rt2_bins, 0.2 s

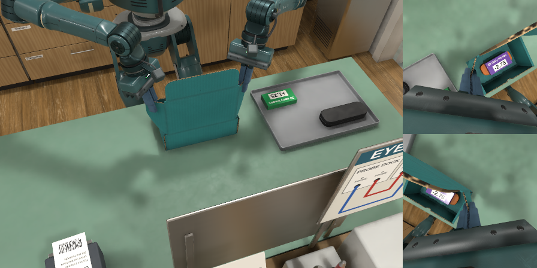R 546 -128 176, 20 18 -96, 66 -75 0, 2. L 557 125 178, 27 -26 -93, -69 -72 0, 2. Base. Camera 1222 -232 926, -58 20 -79, 33 94 0

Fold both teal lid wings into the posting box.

0 124 131 128 128 124 99 255 124 125 127 127 124 156 255 128 128 128
